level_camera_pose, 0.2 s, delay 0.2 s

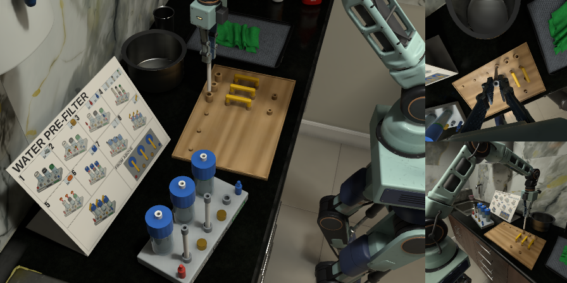R -9 885 1103, 0 100 1, 51 -1 86, 14. Base. Camera 1082, 0 75 66, 100 0 0
R498721526500600501551499586014 B500500500

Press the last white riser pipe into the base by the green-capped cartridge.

R501712502500600501552499586000
